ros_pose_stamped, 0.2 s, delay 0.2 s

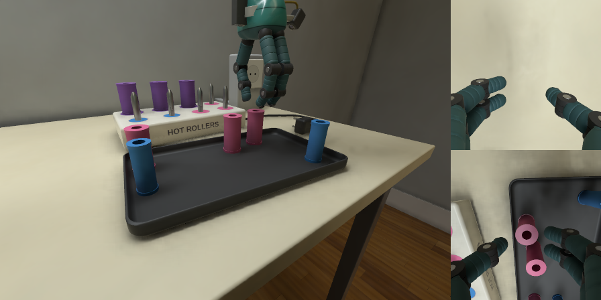R 436 -286 894, -1 -1 -100, -100 9 0, 42, tips 0 -30 146, 12 29 147, -12 29 147. L 454 269 950, 0 -2 -100, 100 0 0, 46, tips 0 32 146, 12 -31 147, -12 -31 147. Base. Head -33 24. Camera 173 -50 943, 77 -50 -41, -55 -84 0
right_pose: {position: {x: 0.4361, y: -0.2855, z: 0.8936}, orientation: {x: 0.675, y: -0.738, z: 0.002, w: 0.005}}
right_gripper: {position: 0.0416}
right_thumb: {thumb_x: 0.0000, thumb_y: -0.0298, thumb_z: 0.1457}
right_index: {index_x: 0.0115, index_y: 0.0289, index_z: 0.1468}
right_middle: {middle_x: -0.0115, middle_y: 0.0289, middle_z: 0.1468}
left_pose: {position: {x: 0.4543, y: 0.2687, z: 0.9500}, orientation: {x: 0.709, y: 0.706, z: -0.007, w: 0.007}}
left_gripper: {position: 0.0458}
left_thumb: {thumb_x: 0.0000, thumb_y: 0.0321, thumb_z: 0.1457}
left_index: {index_x: 0.0115, index_y: -0.0306, index_z: 0.1467}
left_middle: {middle_x: -0.0115, middle_y: -0.0310, middle_z: 0.1467}
base: {forward: 0.0000, left: 0.0000, turn_left: 0.000}
head: {pan: -0.577, tilt: 0.418}

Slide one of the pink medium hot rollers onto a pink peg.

right_pose: {position: {x: 0.4363, y: -0.2871, z: 0.8693}, orientation: {x: 0.675, y: -0.738, z: -0.002, w: 0.007}}
right_thumb: {thumb_x: 0.0000, thumb_y: -0.0299, thumb_z: 0.1457}
right_middle: {middle_x: -0.0115, middle_y: 0.0287, middle_z: 0.1468}
left_pose: {position: {x: 0.4543, y: 0.2686, z: 0.9499}, orientation: {x: 0.709, y: 0.705, z: -0.007, w: 0.007}}
left_gripper: {position: 0.0459}
left_thumb: {thumb_x: 0.0000, thumb_y: 0.0320, thumb_z: 0.1458}
left_index: {index_x: 0.0115, index_y: -0.0309, index_z: 0.1468}
left_middle: {middle_x: -0.0115, middle_y: -0.0314, middle_z: 0.1468}
